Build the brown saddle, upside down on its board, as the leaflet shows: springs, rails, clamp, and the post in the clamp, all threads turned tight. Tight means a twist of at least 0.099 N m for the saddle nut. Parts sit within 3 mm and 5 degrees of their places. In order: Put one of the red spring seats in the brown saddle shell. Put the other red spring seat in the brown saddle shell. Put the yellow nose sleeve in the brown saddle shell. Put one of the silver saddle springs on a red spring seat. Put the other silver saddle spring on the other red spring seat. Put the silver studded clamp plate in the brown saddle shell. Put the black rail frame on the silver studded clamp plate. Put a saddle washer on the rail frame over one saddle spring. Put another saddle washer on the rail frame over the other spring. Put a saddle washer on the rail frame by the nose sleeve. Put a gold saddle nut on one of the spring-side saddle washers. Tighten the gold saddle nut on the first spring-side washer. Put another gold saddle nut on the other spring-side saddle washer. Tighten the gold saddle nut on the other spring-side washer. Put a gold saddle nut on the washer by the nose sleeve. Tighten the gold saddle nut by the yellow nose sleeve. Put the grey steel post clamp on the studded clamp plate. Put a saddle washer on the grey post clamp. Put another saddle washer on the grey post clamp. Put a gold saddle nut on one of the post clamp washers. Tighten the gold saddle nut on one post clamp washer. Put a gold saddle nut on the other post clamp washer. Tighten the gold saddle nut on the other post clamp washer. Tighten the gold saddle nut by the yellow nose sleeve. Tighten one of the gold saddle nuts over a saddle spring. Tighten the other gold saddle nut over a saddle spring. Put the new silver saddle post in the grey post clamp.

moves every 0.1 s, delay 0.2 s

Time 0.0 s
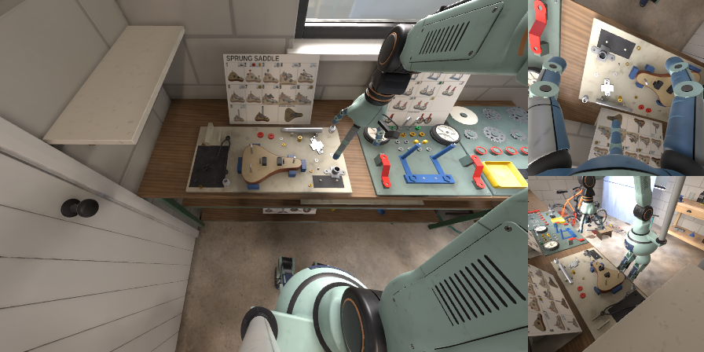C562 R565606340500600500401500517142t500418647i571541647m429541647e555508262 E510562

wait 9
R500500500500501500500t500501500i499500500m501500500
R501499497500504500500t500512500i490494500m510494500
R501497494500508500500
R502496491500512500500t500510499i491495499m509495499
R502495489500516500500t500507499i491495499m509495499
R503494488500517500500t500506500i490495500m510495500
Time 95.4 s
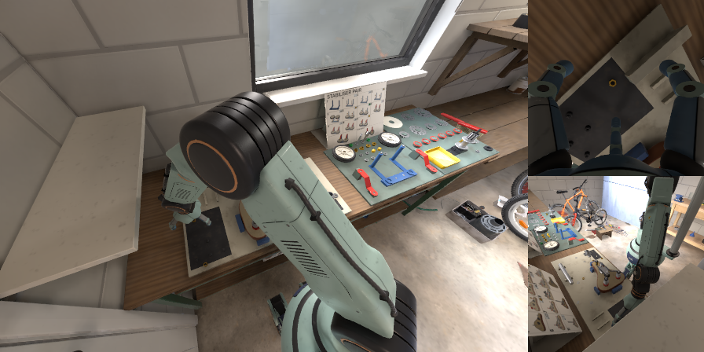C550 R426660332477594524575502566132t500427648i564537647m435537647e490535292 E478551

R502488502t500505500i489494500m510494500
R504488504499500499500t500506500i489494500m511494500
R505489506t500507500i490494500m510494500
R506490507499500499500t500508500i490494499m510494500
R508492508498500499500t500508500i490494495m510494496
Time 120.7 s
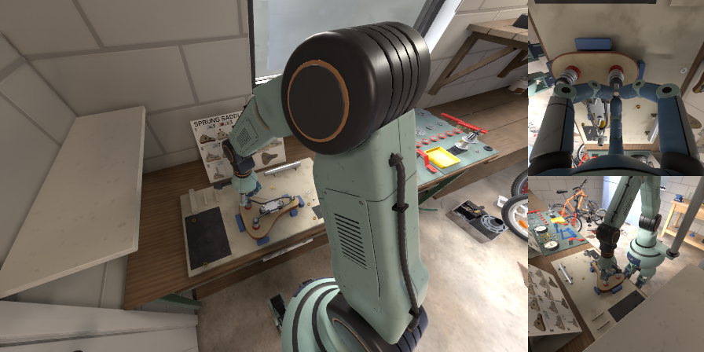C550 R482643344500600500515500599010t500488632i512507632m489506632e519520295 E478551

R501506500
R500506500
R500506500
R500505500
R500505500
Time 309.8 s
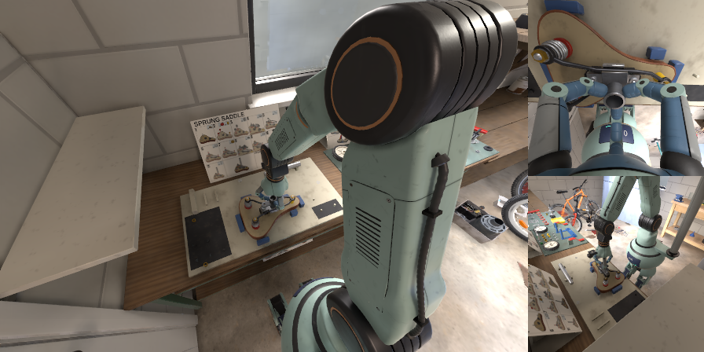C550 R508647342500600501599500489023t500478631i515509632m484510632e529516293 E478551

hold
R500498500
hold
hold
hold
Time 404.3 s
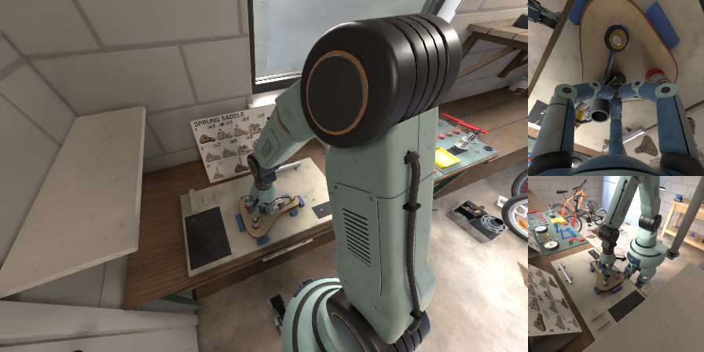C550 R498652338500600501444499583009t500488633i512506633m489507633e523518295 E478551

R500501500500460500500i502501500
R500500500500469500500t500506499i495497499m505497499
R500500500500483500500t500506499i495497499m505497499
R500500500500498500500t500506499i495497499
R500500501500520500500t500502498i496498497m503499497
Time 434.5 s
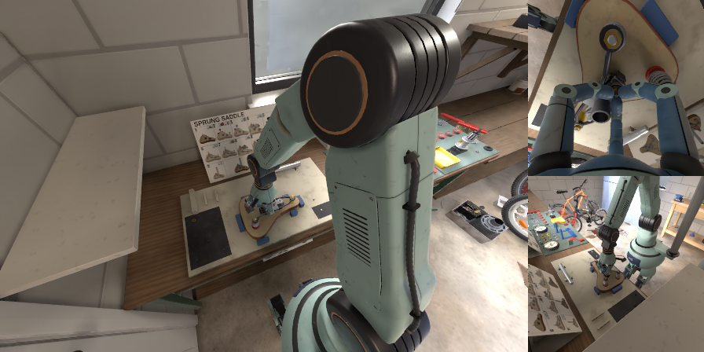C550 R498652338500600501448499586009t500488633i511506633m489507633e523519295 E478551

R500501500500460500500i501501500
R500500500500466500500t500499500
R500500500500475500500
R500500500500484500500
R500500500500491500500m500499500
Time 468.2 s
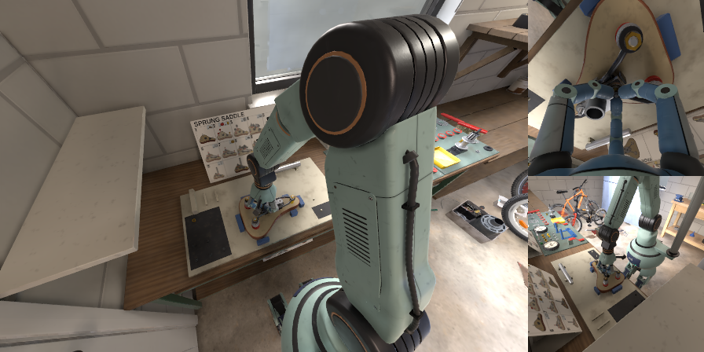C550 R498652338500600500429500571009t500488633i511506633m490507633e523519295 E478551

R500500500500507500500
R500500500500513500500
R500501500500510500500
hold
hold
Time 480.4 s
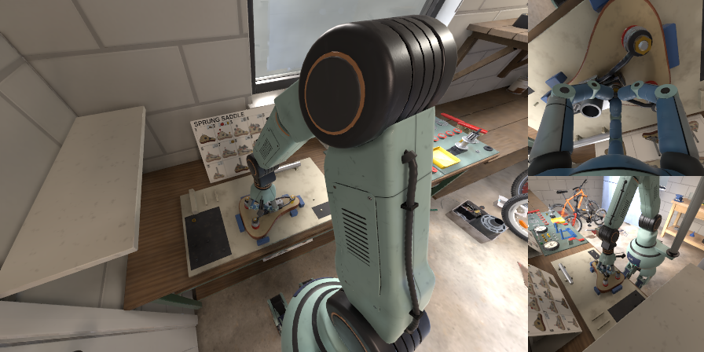C550 R498652338500600501419500559008t500487631i510506631m490505631e523519295 E478551

hold
hold
hold
R500501500500507500500
R500501500500513500500
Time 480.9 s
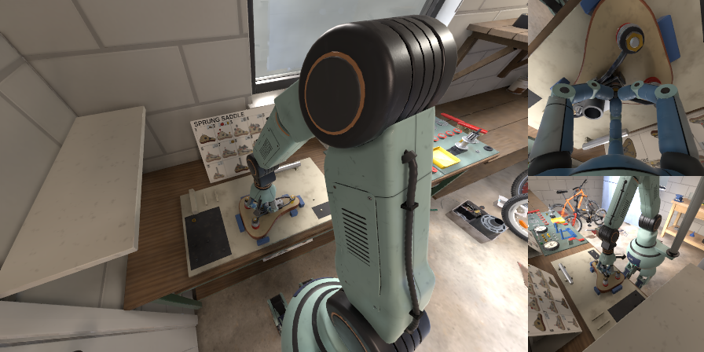C550 R498652338500600501426499567008t500487631i510506631m490505631e523519295 E478551

R500501500500510500500
hold
hold
hold
R500501500500507500500
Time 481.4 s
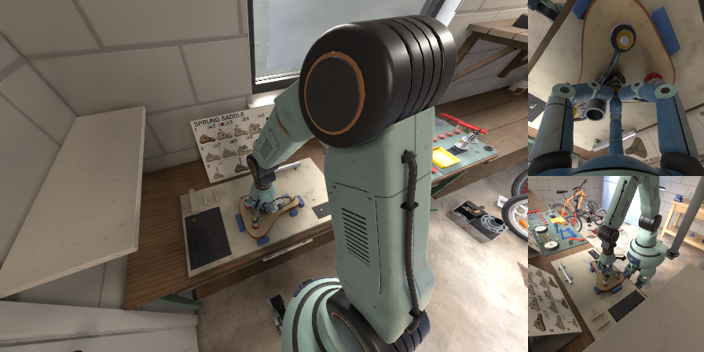C550 R498652339500600501435499576008t500487631i510506631m490506631e523519296 E478551

R500501500500513500500
R500501500500510500500
hold
hold
R500501499500501500500
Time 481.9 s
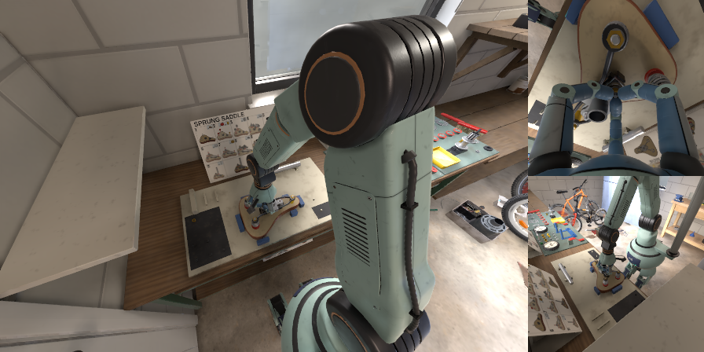C550 R498652339500600501444499583008t500487631i510506631m490506631e523519296 E478551

R500501499500504500500m517492486
R500501500500507500500
hold
hold
Rt500509494i487492490m513494490
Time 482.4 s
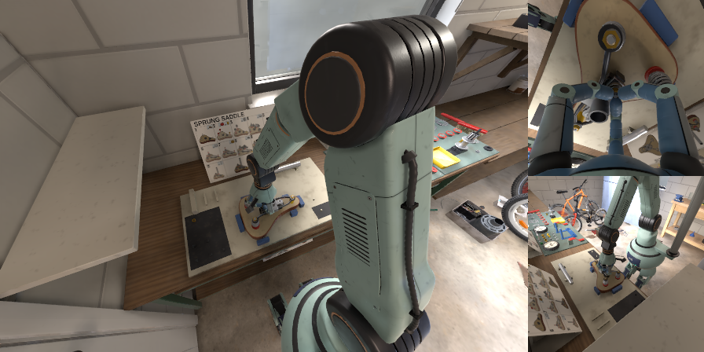C550 R498652338500600501448499586008t500487631i510506631m490506631e523519295 E478551

R499501499500498500500t500503498i495497497m505498497
R499501499500482500500t500499500i501500500m499500500
R500501500500467500500t500496500i503502500m497502500
R500501500500474500500t500495500i505502500m496503500
R500500500i505503500
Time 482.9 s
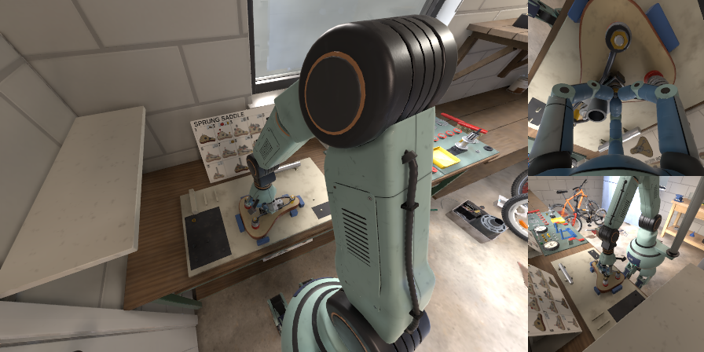C550 R497652338500600501434499575009t500487631i510506631m489506631e523519295 E478551

R500500500500498500500t500498501i504502501m497502501
Rt500499501m498501501
Rt500499501m498501501
hold
R500498500m499501501
R499490500
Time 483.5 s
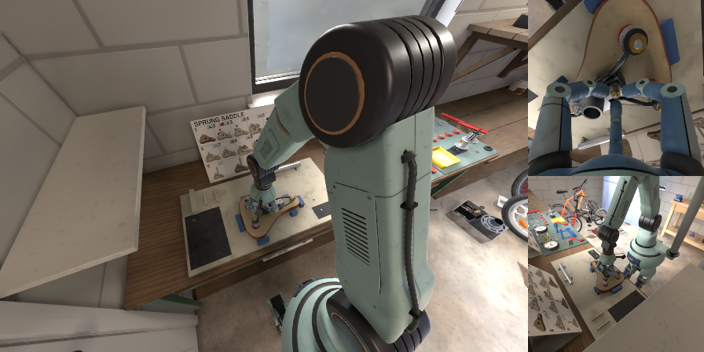C550 R497652338500600501423499563020t500482632i516509632m485509632e523519296 E478551

R496481500500499500500
R486478499500496500500
R475482498499492500500
R462494497499487501500
R452506496499484502500
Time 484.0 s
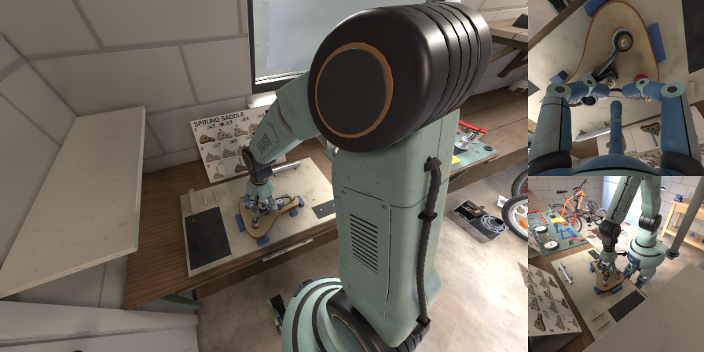C550 R493644338500600501420499560021t500481632i516509632m484510632e524516291 E478551

R448512496499483502500
R447513496499483502500
R446513495500482503500
R446513495500482503500
R446513496500482503500
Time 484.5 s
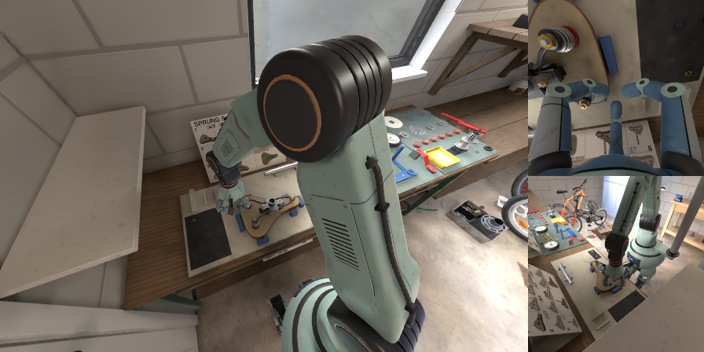C550 R470647336498600499407499536021t500481632i516509632m484510632e513522295 E478551

R447513496500483503500
R447513496500483503500
R447513496501482503500
R454515496501485503500
R462517497500488503500
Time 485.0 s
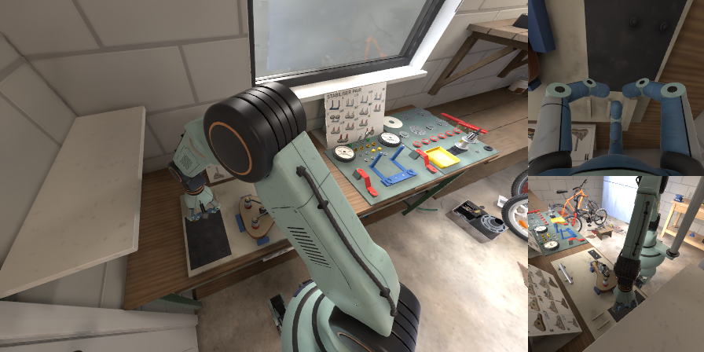C550 R437655334495600497400495500021t500481632i516509632m484510632e496534298 E478551

R477519499500492502500
R491519500
R498512499
R499504500
hold
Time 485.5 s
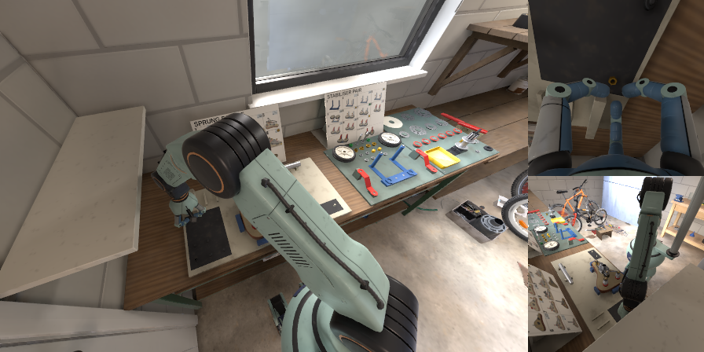C550 R423664333493600496402492484021t500481632i516509632m484510632e485546300 E478551

hold
R502501500501495500500
R504502499501491500500
R503508499501493500500
R501514500501497500500
R500516500
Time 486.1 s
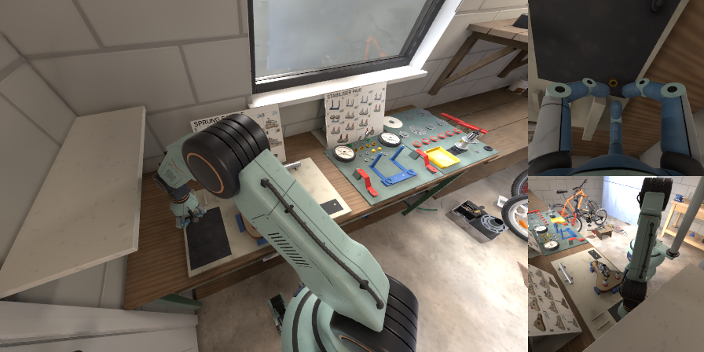C550 R424665332493600497403492478021t500481632i516509632m484510632e484547300 E478551

R500512500
R501507500
hold
hold
R500500500t500505500i496498500m504497500
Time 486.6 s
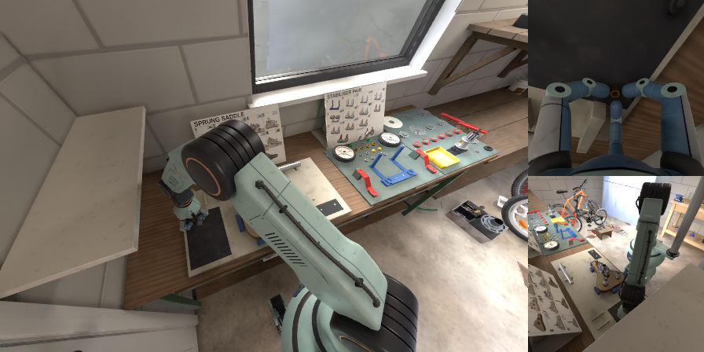C550 R424671332493600498403492475021t500481632i516509632m484510632e483550301 E478551

hold
Rm504497500
Rt500504500i496498500m504497500
Rt500504500i496498500m504498500
Rt500504500i496498500m505498500
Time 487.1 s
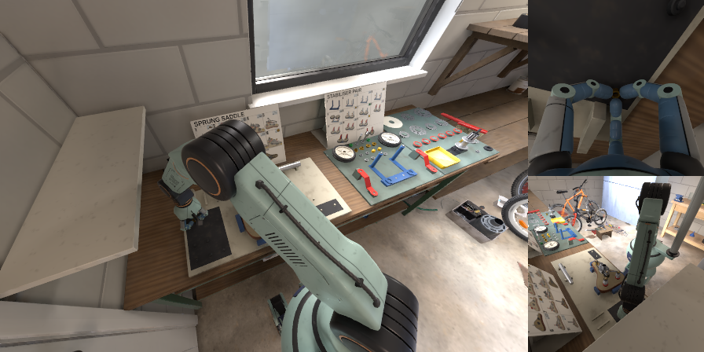C550 R424671332493600498403492475012t500486632i512507632m488507633e483550301 E478551

Rt500499500i496498500m501500500
Rt500501499i498498498m503498498
Rt500502498i497498497m503498497
hold
R500501500
Rt500502499
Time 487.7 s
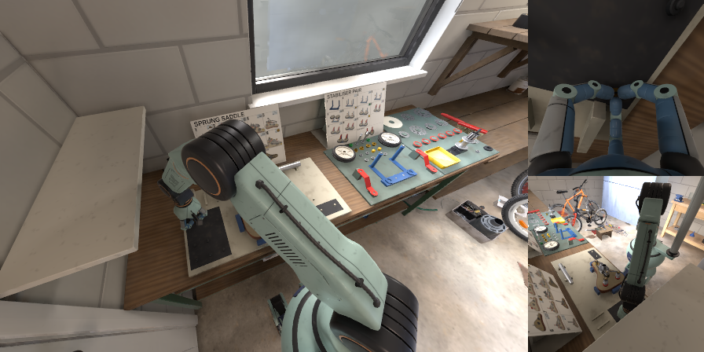C550 R424671332493600498403492475007t500488632i510506633m490506633e483550301 E478551

hold
R500499500
R500491500
R500480500
R504466501500499500500
R511457502
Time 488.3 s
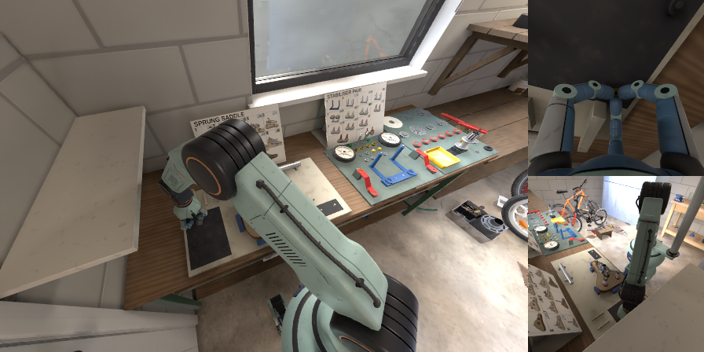C550 R424670332493600498403492475008t500488632i510506633m490506633e483549300 E478551

R523457504
R535464505499499500500
R545474507499498499500
R551485507500498499500
R552492507500498499500
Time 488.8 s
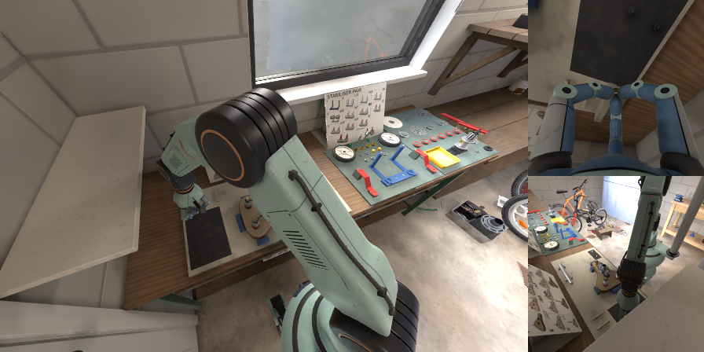C550 R434650334492600497404492474008t500488632i510506633m490506633e495534297 E478551

R554494508
R554495508500498499500
R554496508500498500500
R553496507500498500500
R553496507499498499500
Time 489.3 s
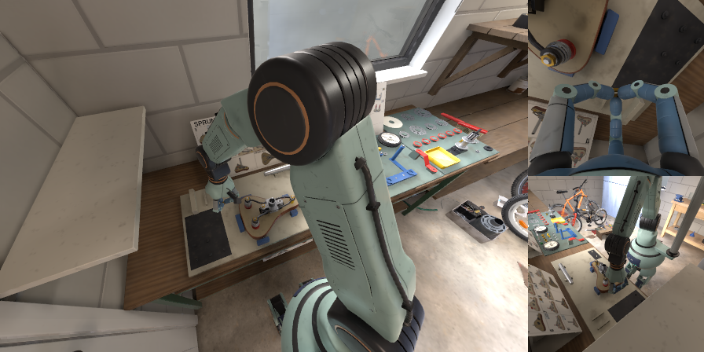C550 R459644337492600497405492471008t500488632i510506633m490506633e512523295 E478551

R554495508500498499500
R553496508500498499500
R553496508500498499500
R551496507500498499500
R545500506
